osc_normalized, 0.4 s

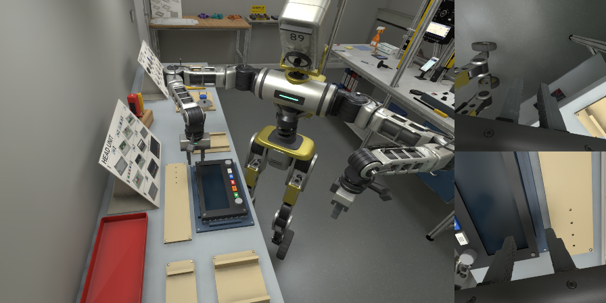R 388 -244 991, 0 1 -100, 64 -77 -1, 40. L 379 290 1033, 0 0 -100, 98 -20 0, 21. Base. Camera 962 191 1645, -68 -35 -64, -50 87 5

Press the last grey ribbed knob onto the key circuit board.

[-0.043, -0.253, 0.007, 0.000, 0.000, 0.000, 0.27, 0.000, 0.000, 0.000, 0.000, 0.000, 0.000, 0.62, 0.000, 0.000, 0.000]
